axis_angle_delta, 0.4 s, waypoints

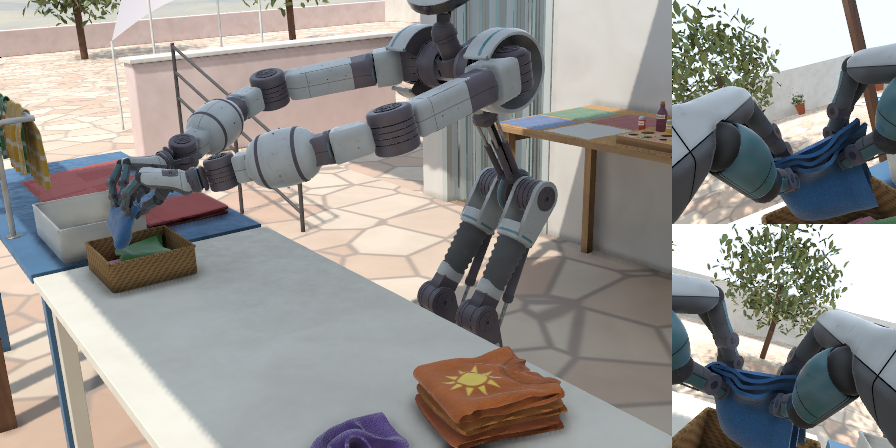R 1075 -162 198, 59 38 -72, 78 -4 62, 6, tips 21 39 154, 30 64 155, 7 65 155. L 1078 -79 195, 54 -42 -72, -78 6 -62, 5, tips 23 -39 155, 31 -65 156, 8 -64 155. Base. Camera 1637 1887 747, -48 -82 -30, -85 52 -5

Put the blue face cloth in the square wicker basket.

right position: 3.5 -0.2 -1.7; rotation: -0.05 0.92 -0.40 1.6; gripper: 0.0; thumb: 0.4 4.2 -1.8; index: -0.2 -2.6 -1.3; middle: 0.0 -1.5 -0.8
left position: 3.5 -0.1 -1.6; rotation: 0.19 0.98 0.03 1.3; gripper: 0.0; thumb: 0.3 -4.2 -1.8; index: -0.3 2.8 -1.3; middle: -0.1 1.4 -0.7
base: 0.0 0.0 0.0
